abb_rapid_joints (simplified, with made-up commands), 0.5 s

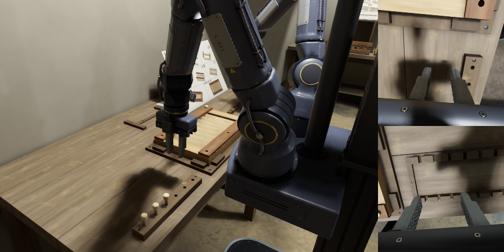R joints -21 11 -53 119 -12 44 -23, 325 -378 963, 0 0 -100, 0 -100 0, 60. L joints 8 20 13 135 -45 36 -47, 309 203 908, 0 1 -100, -100 0 0, 30. Torso joints 540. Base. Camera -97 773 1338, 48 -76 -44, -84 -55 2
T_ROB_R: MoveAbsJ [-20.8,11.3,-52.7,119.0,-11.8,44.3,-22.9], v10, fine, tool0;
T_ROB_R: g_MoveTo 59.7;
T_ROB_L: MoveAbsJ [8.2,19.5,12.8,135.0,-45.2,35.9,-46.9], v10, fine, tool0;
T_ROB_L: g_MoveTo 30.4;
Set_torso [539.8];
Set_base [0.0,0.0,0.0];

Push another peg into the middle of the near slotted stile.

T_ROB_R: MoveAbsJ [-20.8,11.3,-52.7,119.0,-11.8,44.2,-22.9], v10, fine, tool0;
T_ROB_L: MoveAbsJ [30.0,7.4,5.8,139.6,-39.7,30.8,-80.3], v300, fine, tool0;
Set_base [0.0,0.1,0.0];
